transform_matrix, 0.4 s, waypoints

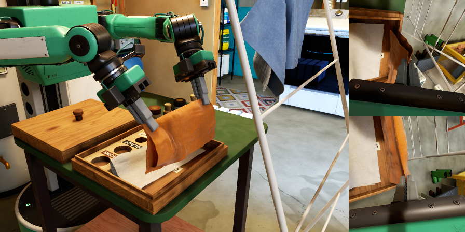R 847 -274 173, 51 26 -82, 84 2 54, 2. L 846 -69 170, 50 -25 -83, 86 2 52, 3. Base. Camera 1243 -689 435, -58 72 -39, 78 62 -1
right matrix: -0.157 0.843 0.515 0.847 0.966 0.024 0.256 -0.274 0.203 0.538 -0.818 0.173; gripper: 0.002
left matrix: 0.115 0.857 0.503 0.846 0.968 0.016 -0.249 -0.069 -0.221 0.515 -0.828 0.170; gripper: 0.003
base: 0.000 0.000 0.000

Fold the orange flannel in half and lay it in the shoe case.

right matrix: -0.158 0.842 0.516 0.847 0.966 0.024 0.256 -0.274 0.203 0.539 -0.818 0.170; gripper: 0.001
left matrix: 0.115 0.857 0.503 0.846 0.969 0.016 -0.247 -0.069 -0.220 0.516 -0.828 0.166; gripper: 0.005
